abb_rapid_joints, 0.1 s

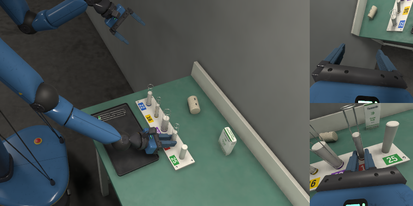R joints 24 26 35 108 -24 62, 705 -397 880, 94 1 -33, 1 -100 0, 21. L joints -20 18 108 0 -77 116, 638 15 1125, 71 -25 -66, -71 -21 -68, 94. Torso joints 785. Camera 367 -1010 1924, 24 60 -76, 96 -28 8
T_ROB_R: MoveAbsJ [23.9,26.2,34.7,108.0,-24.4,61.8], vmax, fine, tool0;
T_ROB_R: g_MoveTo 21.0;
T_ROB_L: MoveAbsJ [-19.8,17.9,108.1,-0.1,-77.3,116.1], vmax, fine, tool0;
T_ROB_L: g_MoveTo 94.0;
Set_torso [785.4];

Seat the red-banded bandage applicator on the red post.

T_ROB_R: MoveAbsJ [23.9,26.1,35.1,107.5,-24.3,62.4], vmax, fine, tool0;
T_ROB_R: g_MoveTo 35.0;
